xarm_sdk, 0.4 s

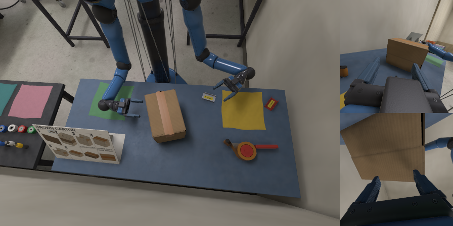R 484 -154 154, 28 96 1, -96 28 0, 86. L 482 333 181, 46 -89 0, -89 -46 0, 84. Base. Camera 881 28 1067, -35 -1 -94, 15 99 -6
right.set_servo_cartesian([483.9, -154.2, 153.9, 17.3, 89.6, 91.2])
right.set_gripper_position(773)
left.set_servo_cartesian([482.0, 333.0, 181.3, 100.5, -89.8, 16.7])
left.set_gripper_position(762)
base.move(0.0, 0.0, 0.0)

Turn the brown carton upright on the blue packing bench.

right.set_servo_cartesian([489.8, -146.1, 147.5, -21.9, 89.7, 56.1])
left.set_servo_cartesian([484.2, 265.2, 169.4, 118.4, -89.8, -6.5])
base.move(0.0, 0.2, 0.0)
